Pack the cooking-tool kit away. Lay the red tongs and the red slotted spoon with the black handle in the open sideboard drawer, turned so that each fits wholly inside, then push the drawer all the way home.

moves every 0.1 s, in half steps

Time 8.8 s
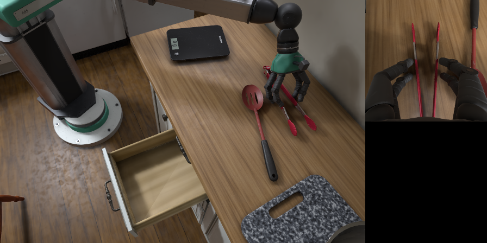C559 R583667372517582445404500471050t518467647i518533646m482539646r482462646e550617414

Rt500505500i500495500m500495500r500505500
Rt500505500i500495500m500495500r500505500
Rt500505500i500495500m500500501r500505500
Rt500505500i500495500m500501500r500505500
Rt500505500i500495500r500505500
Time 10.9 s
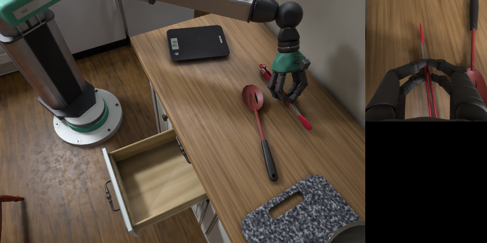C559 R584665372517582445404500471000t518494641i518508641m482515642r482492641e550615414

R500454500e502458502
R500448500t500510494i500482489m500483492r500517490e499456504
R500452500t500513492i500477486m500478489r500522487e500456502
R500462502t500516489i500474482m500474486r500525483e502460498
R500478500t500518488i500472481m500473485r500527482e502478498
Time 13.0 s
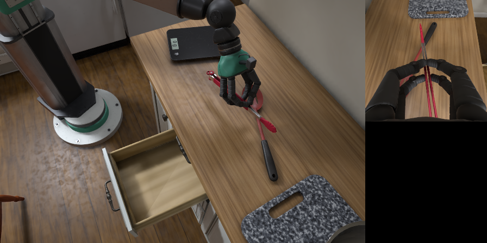C559 R541651356534578447415502447000t519495641i518508641m482514642r482493640e498603400

R409492465494484497500
R409494465496486497500
R409494465496486497500
R409494465496484499500
R409494465496484499500
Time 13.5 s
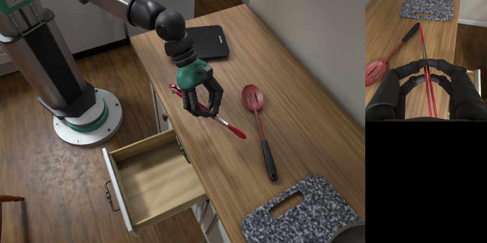C559 R516649346544575450424502435000t519495641i518508641m482514642r482493640e469603392

R409494465496484497500
R409492465496484497500
R407492464496486497500
R410494465496486497500
R414494466496486499500
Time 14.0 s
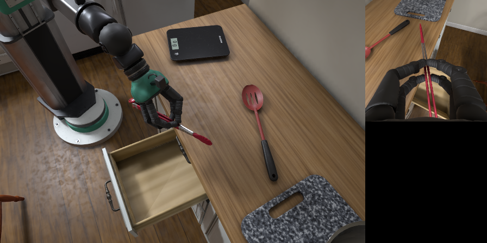C559 R491647336553572455435501424000t519495641i518508641m482514642r482493640e441603382

R426494470496486499500
R439496476498488500500
R454498482498492500500
R469498489
R487498496500498500500
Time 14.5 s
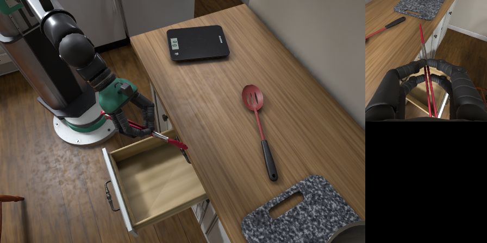C559 R476646331558570458442500419000t519495641i518508641m482514642r482493640e425603376

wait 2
R500500500
hold
R500502500
R500508500e500510500
R500518500e498520502
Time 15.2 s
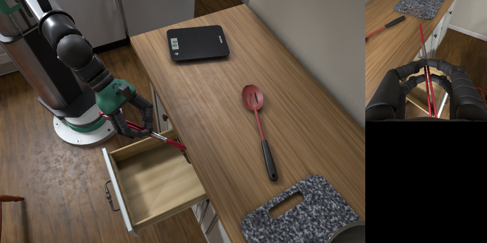C559 R476647330558570459442500418000t519495641i518508641m482514642r482493640e425603376

R500526500e498528502
R500530500e498532502
R500536500e500536500
R500544500e500540500
R500550500e502544498
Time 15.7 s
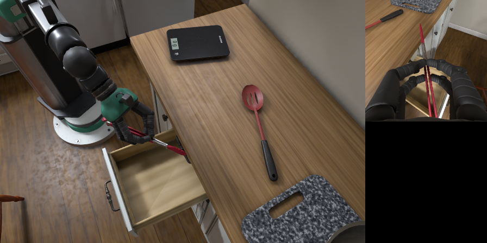C559 R476656330558570459442500418000t519495641i518508641m482514642r482493640e425613376

R500556500e503544496
R498552502e502544498
R498550502e500542500
R500550500e500544500
R500548500e500544498
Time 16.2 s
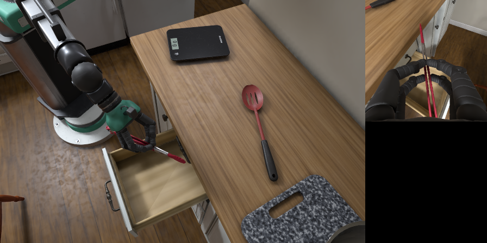C559 R476669330557571460442500418000t519495641i518508641m482514642r482493640e425625375

R500550500e500544500
R500550500e500542498
R500550500e500542498
R500550500e500544500
R500550500e500544500
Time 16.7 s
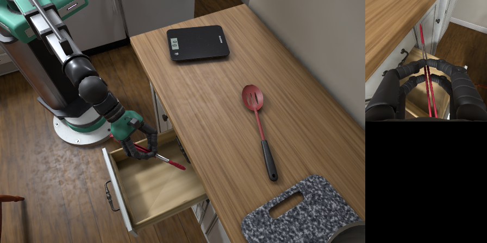C559 R476681330557571460442500418000t519495641i518508641m482514642r482493640e425638375

R500550500e500542500
R498550502e500544500
R500548500e498542500
R500548500t500517489i500471480m500473484r500526483e500544500
R500550500e500544500
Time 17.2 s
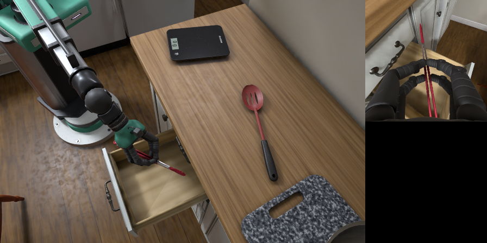C559 R476694330557571460442500418000t519495641i518508641m482514642r482493640e425650375

R500550500e500542500
R500550500e500542500
R500550500e500544500
R500550500e500542500
R500548500e500544500
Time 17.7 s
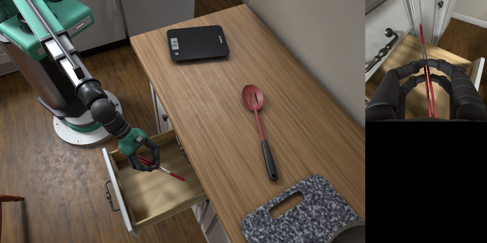C559 R476706330557571460442500418000t519494641i518508641m482514642r482493640e426663375

R500550500e500542500
R498548500e500544500
R498548500e500542500
R500548502e500544500
R500550500e502544500
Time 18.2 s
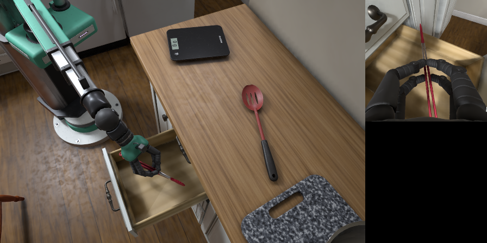C559 R476719330558571459442500418000t519494641i518508641m482514642r482493640e425675375

R500550500e500544500
R500550500e500542500
R500548502e500544500
R500546500e500544502
R500542500e498542502
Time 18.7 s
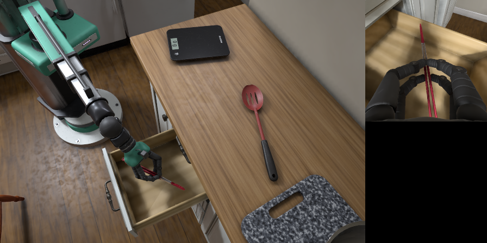C559 R476731330558571459442500418000t519494641i518508641m482514642r482493640e425688376

R500536500e495540503
R500526500e498530502
R500516500e498518502
R500510500e498512500
hold
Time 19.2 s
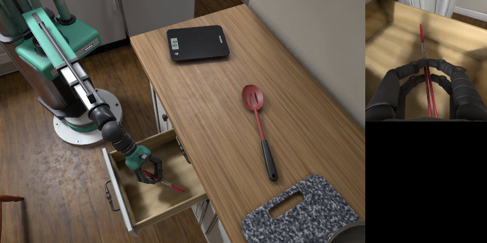C559 R476738330558570459442500418000t519494641i518508641m482514642r482493640e425695376

hold
hold
R506500499500496500500
R514502498502490502500
R523506496502482502500
R529508495501476504500
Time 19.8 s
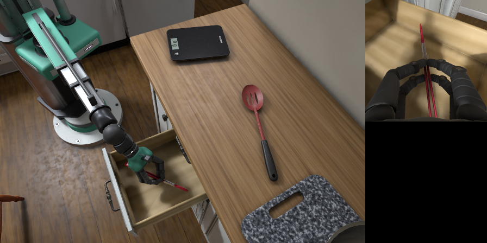C559 R479739330561571464449500414000t519494641i518508641m482514642r482493640e427695372

R532508493503472505500
R532508493503470505500
R529508495501470504500
R527506496501470504500
R523506496501470504500
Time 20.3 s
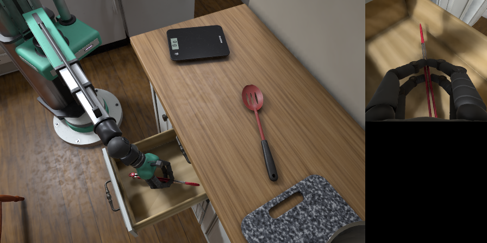C559 R487741329565574483474500403000t519494641i518508641m482514642r482493640e433695360

R521508495501470506500
R517508495501470506500
R515506494501470504500
R511504496499470504500
R509506495499470504500
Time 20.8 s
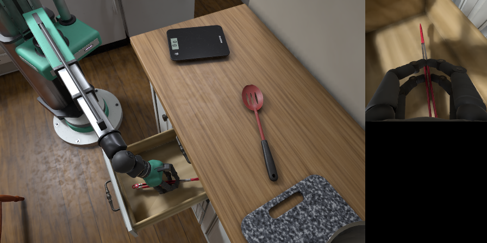C559 R492743328563578502503500400000t519494641i518508641m482514642r482493640e439695348

R507506495499470504500
R505508495499470506500
R503508496499472506500
R501506496499474506500
R501504496499478504500
